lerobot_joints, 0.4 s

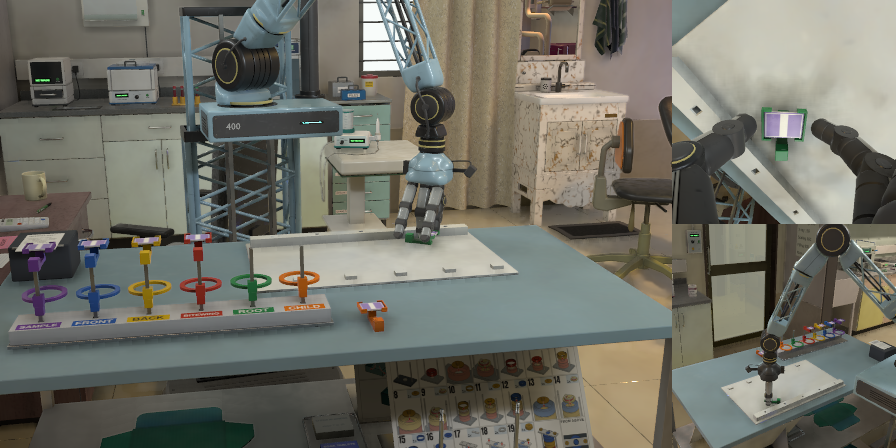R joints -31 42 5 116 -14 22 88, 536 332 46, 2 -2 -100, 76 -65 3, 56, tips 0 -41 176, 30 125 157, 0 39 178, -30 125 157. Torso joints 604. Base. Camera 2092 -330 524, -93 26 -27, 27 96 -1
{"j1.pos": -31.1, "j2.pos": 42.2, "j3.pos": 5.4, "j4.pos": 116.2, "j5.pos": -13.8, "j6.pos": 21.7, "j7.pos": 88.3, "grip.pos": 37, "thumb_x.pos": 0.0, "thumb_y.pos": -40.7, "thumb_z.pos": 176.0, "index_x.pos": 30.3, "index_y.pos": 124.5, "index_z.pos": 157.0, "middle_x.pos": 0.0, "middle_y.pos": 38.9, "middle_z.pos": 177.8, "ring_x.pos": -30.3, "ring_y.pos": 124.5, "ring_z.pos": 156.8, "t1.pos": 603.6, "forward.pos": 0.0, "left.pos": 0.0, "turn_left.pos": 0.0}

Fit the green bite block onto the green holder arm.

{"j1.pos": -31.3, "j2.pos": 42.8, "j3.pos": 5.1, "j4.pos": 116.2, "j5.pos": -13.8, "j6.pos": 21.0, "j7.pos": 88.4, "grip.pos": 37, "thumb_x.pos": 0.0, "thumb_y.pos": -41.1, "thumb_z.pos": 176.1, "index_x.pos": 30.3, "index_y.pos": 124.2, "index_z.pos": 157.5, "middle_x.pos": 0.0, "middle_y.pos": 39.1, "middle_z.pos": 177.7, "ring_x.pos": -30.3, "ring_y.pos": 124.6, "ring_z.pos": 156.7, "t1.pos": 603.6, "forward.pos": 0.0, "left.pos": 0.0, "turn_left.pos": 0.0}
